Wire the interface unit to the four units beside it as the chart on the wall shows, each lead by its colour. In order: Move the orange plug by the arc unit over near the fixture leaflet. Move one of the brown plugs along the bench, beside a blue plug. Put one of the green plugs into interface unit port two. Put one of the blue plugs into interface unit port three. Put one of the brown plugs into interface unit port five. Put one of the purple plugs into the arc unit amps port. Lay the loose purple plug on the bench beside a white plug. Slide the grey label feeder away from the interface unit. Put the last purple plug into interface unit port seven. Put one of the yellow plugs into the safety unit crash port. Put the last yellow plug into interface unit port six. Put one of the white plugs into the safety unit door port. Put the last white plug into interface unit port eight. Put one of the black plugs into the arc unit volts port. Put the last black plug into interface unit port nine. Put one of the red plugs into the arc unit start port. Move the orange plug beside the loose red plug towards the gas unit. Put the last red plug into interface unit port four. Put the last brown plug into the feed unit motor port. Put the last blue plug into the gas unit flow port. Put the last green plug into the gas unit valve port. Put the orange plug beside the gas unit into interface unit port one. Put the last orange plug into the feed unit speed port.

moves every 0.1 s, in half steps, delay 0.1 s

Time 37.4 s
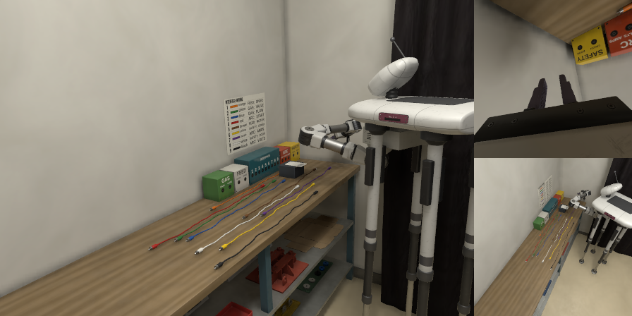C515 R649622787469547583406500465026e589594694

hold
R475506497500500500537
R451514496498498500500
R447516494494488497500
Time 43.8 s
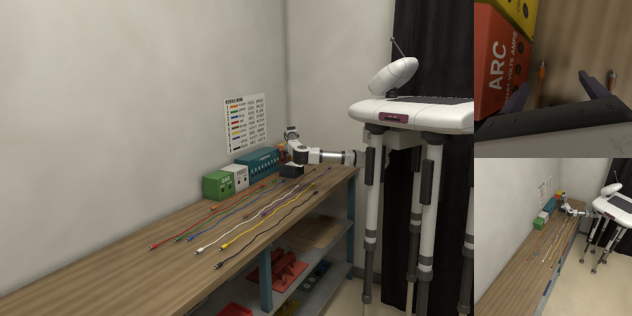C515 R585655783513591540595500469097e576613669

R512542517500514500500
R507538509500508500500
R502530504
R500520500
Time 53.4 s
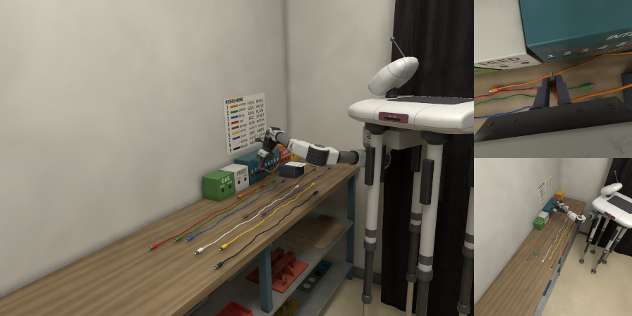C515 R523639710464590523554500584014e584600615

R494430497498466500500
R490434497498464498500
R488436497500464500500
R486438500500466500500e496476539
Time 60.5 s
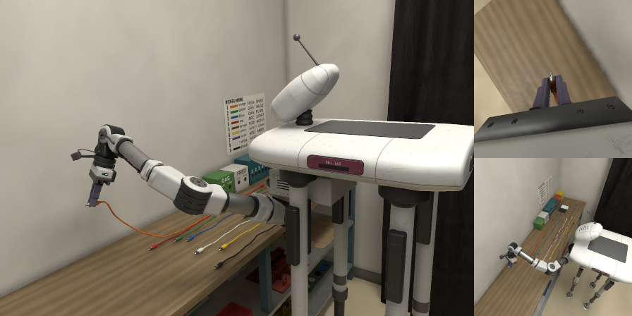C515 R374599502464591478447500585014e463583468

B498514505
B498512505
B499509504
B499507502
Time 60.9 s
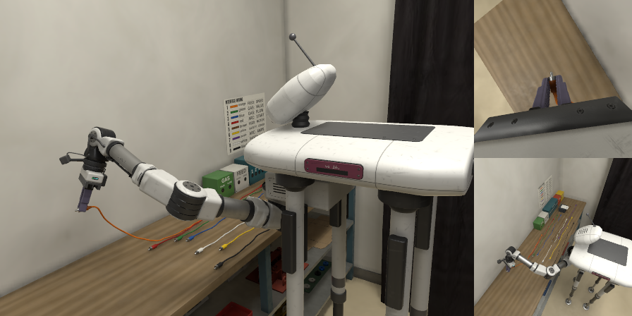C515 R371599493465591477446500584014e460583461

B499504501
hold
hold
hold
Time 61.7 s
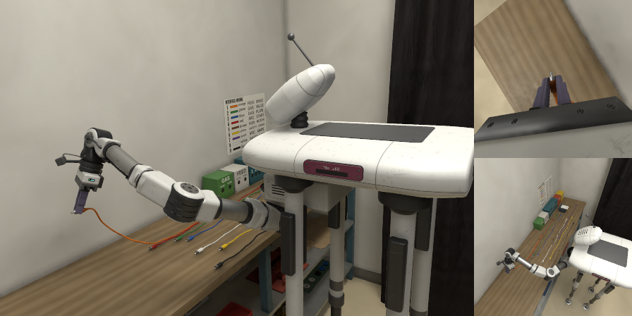C515 R370599491465591477446500584014e459583458

hold
hold
hold
hold
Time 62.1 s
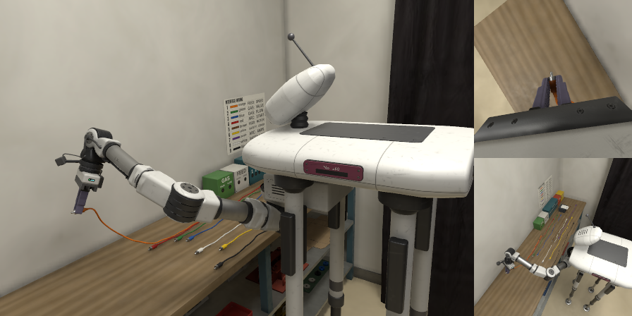C515 R370599491465591477446500584014e459583458

hold
R485514510500498500500
R468528520500496500500
R451544532500492500500
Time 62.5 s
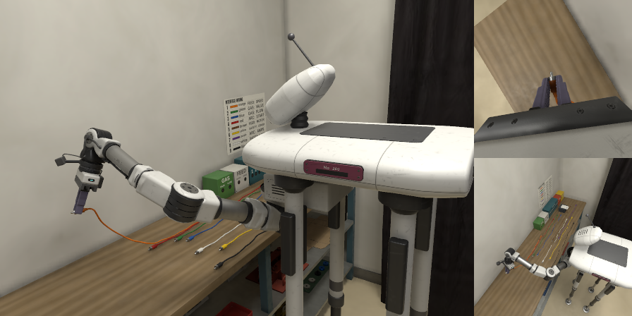C515 R369600491465591477445500584014e459584459

R442552537500490500500
R438560537500488500500
R438566535500488502500
R443572527498486502500
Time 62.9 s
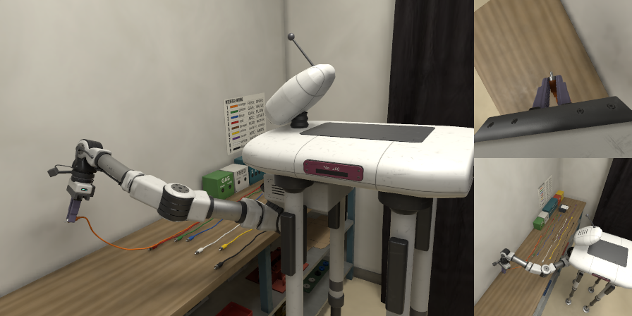C515 R357611498467591475439501580014e451588471

R448580516498486502500
R456586503500486502500
R463592492500486502500
R470594485500488500500
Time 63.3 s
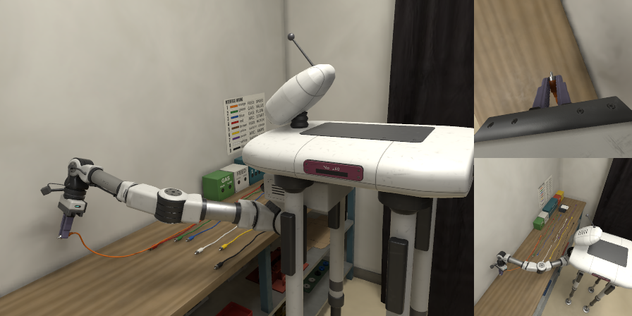C515 R346627502469591471432500573014e444596483

R476594481500488500500
R482594482500488500500
R484592484500490502500
R489580489500494502500
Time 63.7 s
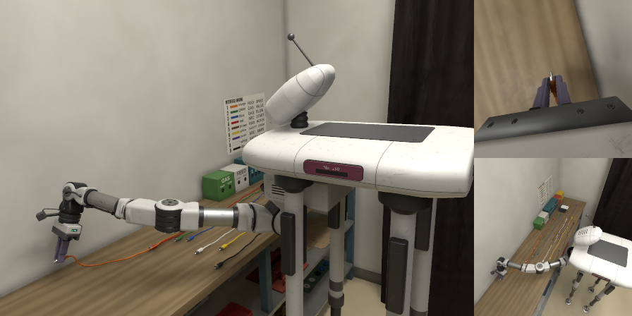C515 R341648499473591468425500566014e442606487

R495564493
R500546498
R500534500
R500522500
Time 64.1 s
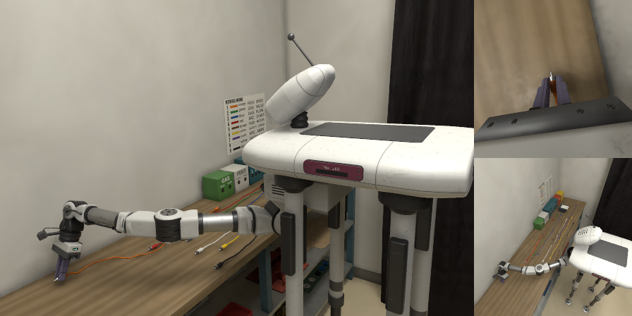C515 R339662497473591468424500564014e441613486

R500514500
hold
hold
hold
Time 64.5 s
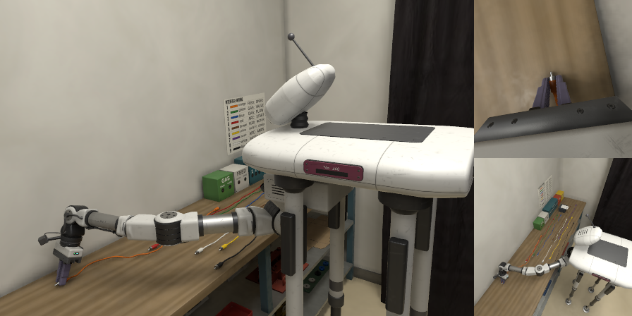C515 R339665497473591468424500564014e441615486

hold
R500500500500500500514
R500500500500500500512
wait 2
R500496500
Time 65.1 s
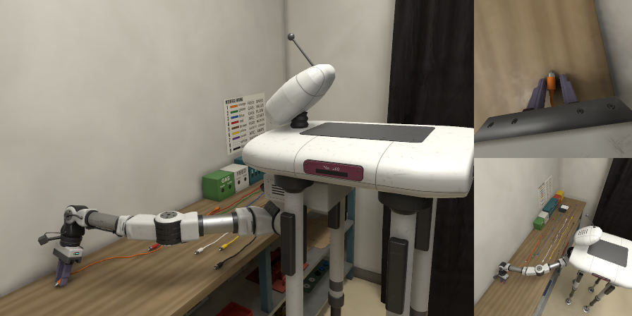C515 R339665497473591468424500565028e441615485

R502474498
R506452495500502500500
R509440495500514500500
R512440497500526500500
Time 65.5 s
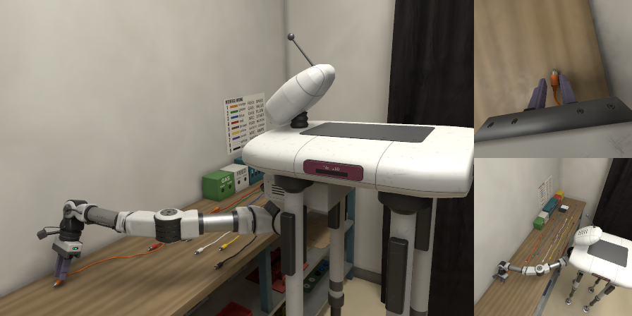C515 R340659497472591468425500566026e441612485

R516442498500534500500
R523448505500538500500
R528454513500538500500
R532462516500538500500
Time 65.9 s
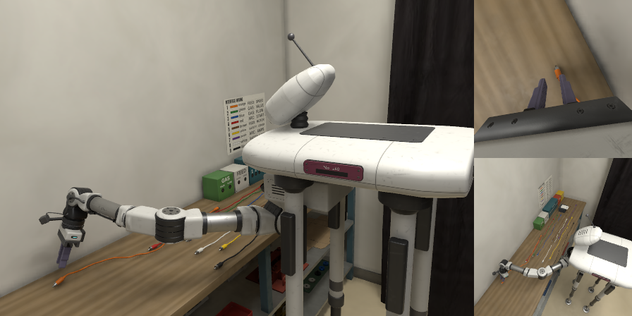C515 R345646498464590477447500585026e446605470

R537470522500540500500e524496447
R539480526500540498500
R539488528500538498500
R539494528500538500500
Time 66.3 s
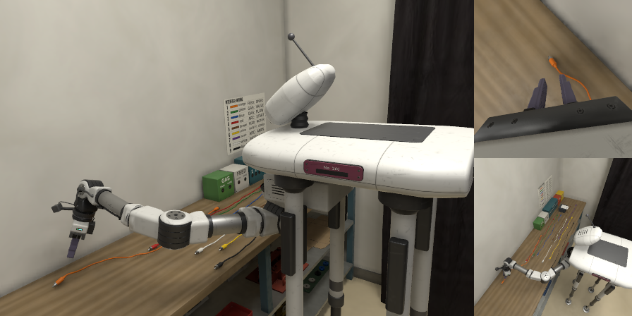C515 R352641502459590487470500595026e450604462

R541498527502538500500
R540500530502538498500
R540500530500538498500
R537502528500538500500
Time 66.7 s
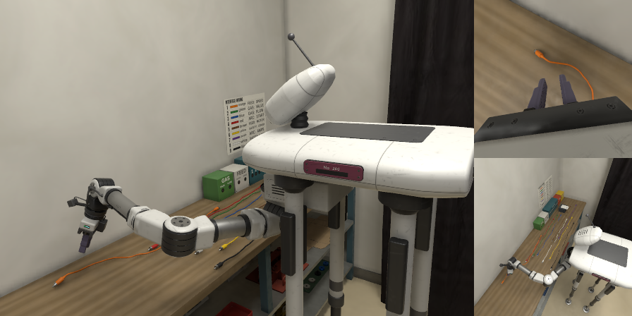C515 R361640508458591499498500600026e455606454

R537500528500540500500
R537500528500540500500
R537500528500538498500
R537500528502538498500
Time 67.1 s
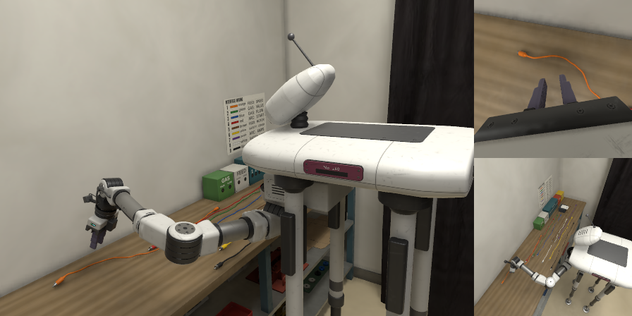C515 R369640514459590510526501596026e458608449

R537502526502538500500
R535502526500538500500
R535500528500540500500
R535500528500540498500
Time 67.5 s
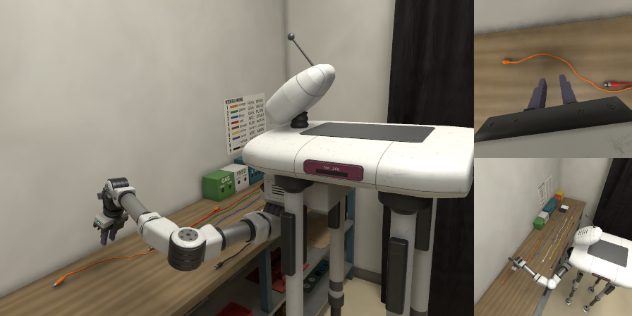C515 R377640520464591522552501585026e460611446

R535500526500538498500
R535498526500538500500
R535500524502538500500
R535502524502538500500
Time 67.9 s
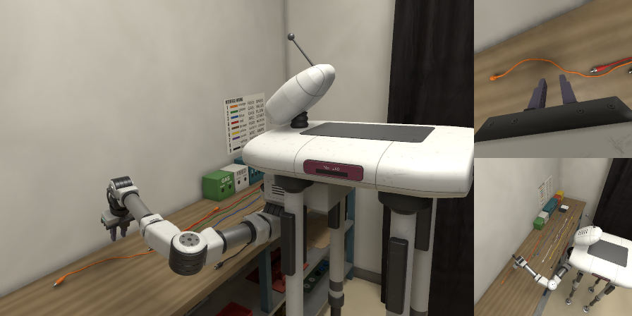C515 R385640526471591531574501567026e461613444

R535502526500540500500
R535500526500540500500
R533498526500538498500
R533500526500538498500
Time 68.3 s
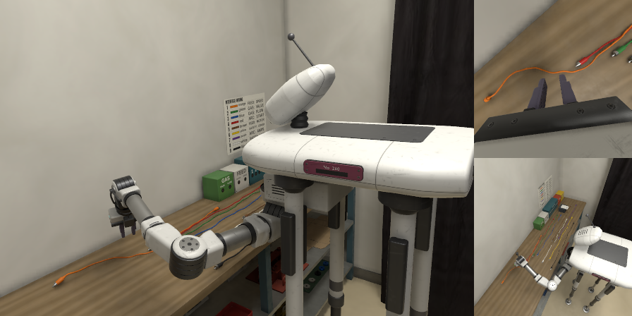C515 R392640531482591538590500543026e461616444

R533500524500538500500
R533500524500538500500
R535500524500538500500
R535500526500540500500
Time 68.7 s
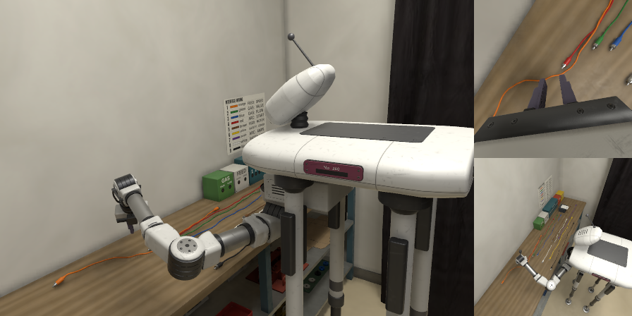C515 R399640536493591541599500516026e459618447

R533500524500540500500
R533500524500538498500
R533502524500538498500
R533500524500538500500
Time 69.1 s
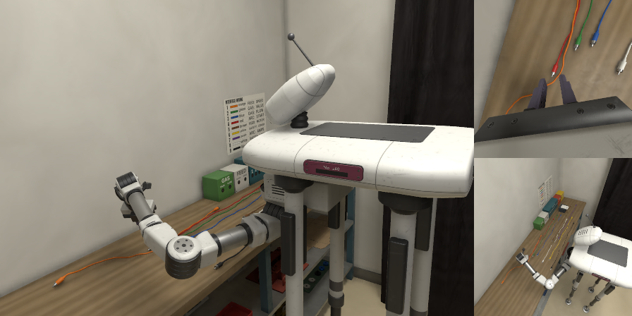C515 R407640542506591541599500487026e456619450

R533500526500538500500
R533500524500538500500
R533500524500538500500
R533500524500540500500
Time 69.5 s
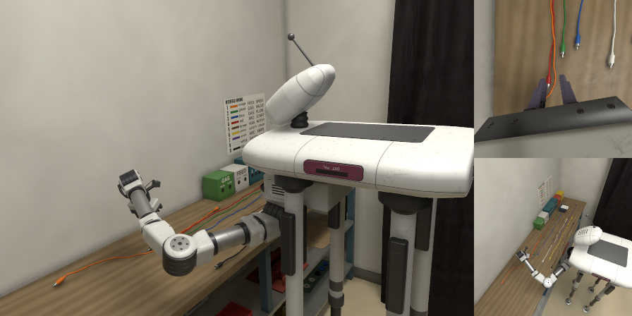C515 R414640547517591538591500460026e453620455

R533500524500540498500
R533500524500538498500e485490526
R533500524500538500500
R533498524500538500500
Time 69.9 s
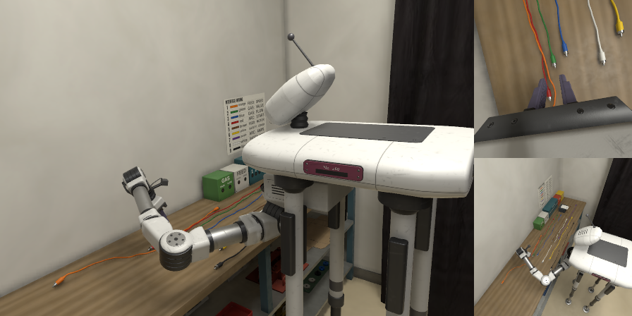C515 R421640552527591532576500435026e450620460

R533500524500538500500
R533500526500538500500
R533500524500538500500e494444519
R533500524500538500500e498422516
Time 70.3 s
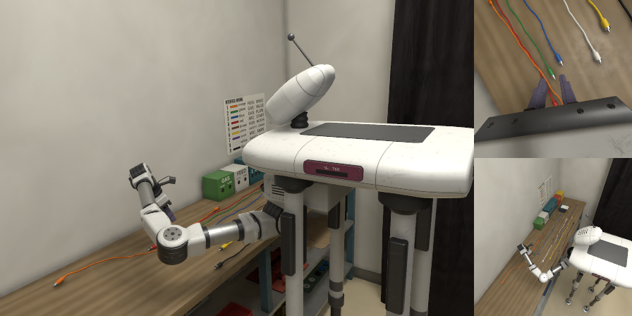C515 R428640557535591523554500416026e446619467

R533498522500538500500e493452527
R533500526502540498500e490474535
R531500527502538498500e492468535
R533500524500538500500e492472537
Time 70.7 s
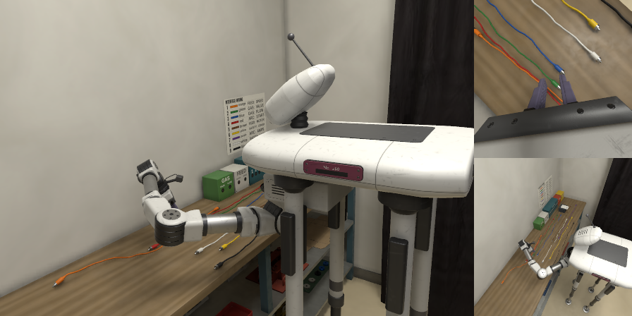C515 R435641563541590512528500404026e445608473

R535498524500538502500e494468537
R535500524500538500500e494472539
R533500526500538500500e495476541
R533500526500538500500e497468545
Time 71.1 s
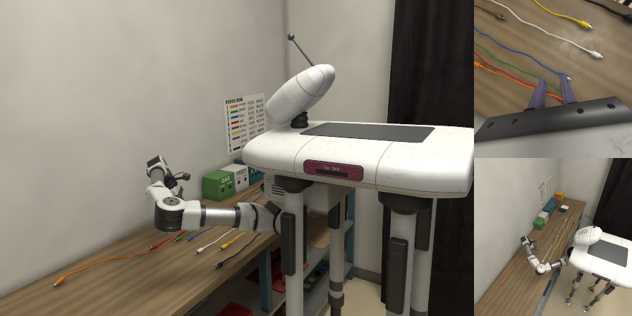C515 R442640568542591500500500400026e444601480

R533500526500538500500e497474545
R535500524500538500500e495488545
R535500524500540500500
R535500526500540500500e499484546
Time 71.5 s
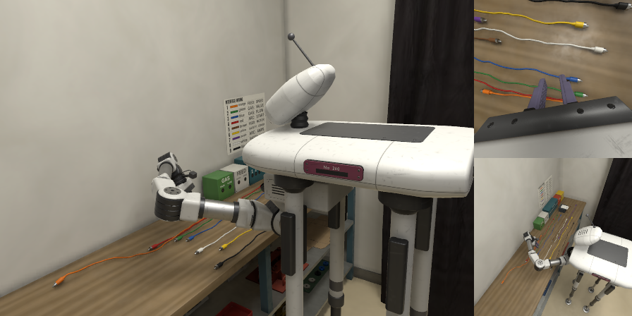C515 R450640573540591488472500404026e443597490

R535500526500538500500e504472548
R535498526500538500500e504480548
R535500526500538500500e502492548
R535500526500538500500e500502550
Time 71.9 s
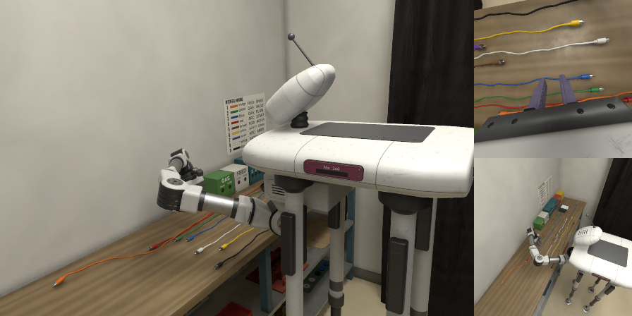C515 R457640579535591477445500416026e443593500

R535500526500538500500e500506552
R535500526500538500500e504500550
R535500528500538500500e514474549
R537500528500538500500e516470549
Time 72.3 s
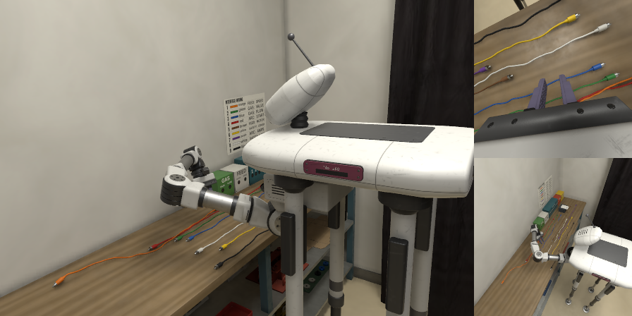C515 R465640584527591468424500435026e443593511

R537498528500538500500e514484549
R537500526500538500500
R537500528500538500500
R539500528500540500500
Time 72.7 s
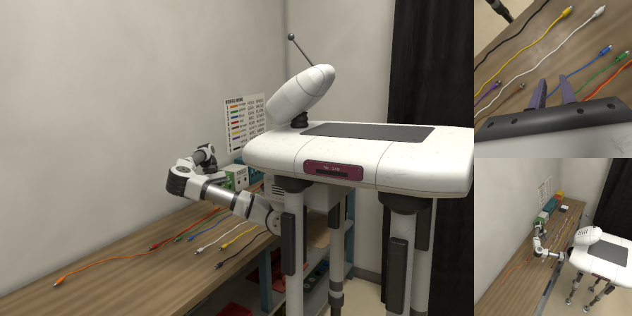C515 R474640591516590460407500462026e447590525

R539500528500540500500
R535500528502536500500
R522500518500522500500
hold
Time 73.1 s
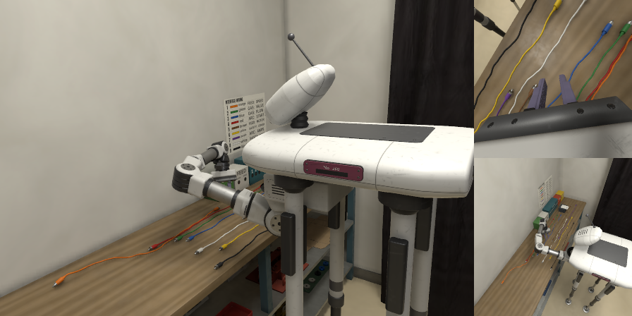C515 R480640596506591458401500485026e449590533

hold
hold
R519502510502516498500
R539502520502532498500
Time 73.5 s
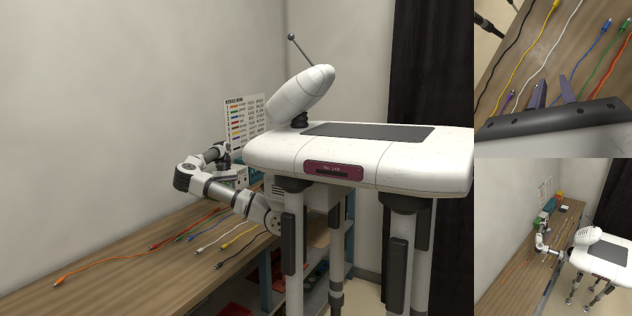C515 R481640596505590458401500487026e450590534

R545502527502538500500e521496546
R544500529500538500500e526494547
R544500529500538500500
R544502531500540500500
